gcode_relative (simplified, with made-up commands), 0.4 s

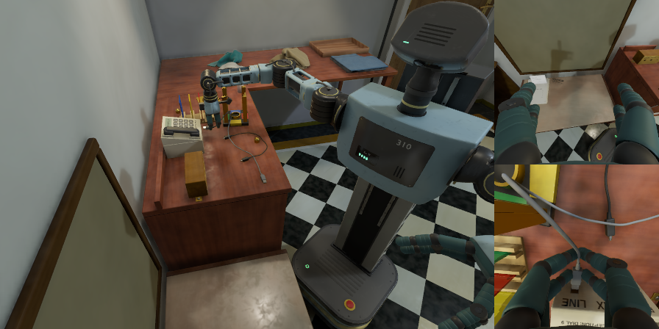R 216 -705 49, -1 -3 -100, 41 91 -3, 0, tips 18 -2 130, 19 8 131, -19 13 130, -19 -12 130. L 428 218 288, 63 -54 -56, -62 -78 6, 112, tips 19 66 131, 19 -66 131, -19 -66 131, -19 66 131. Base. Camera 756 173 715, -48 -57 -67, -75 66 -2

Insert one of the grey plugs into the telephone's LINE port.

T1 G91 G1 X17.1 Y-8.6 Z0.1 A-0.2 B-0.3 C0.5 S0.0
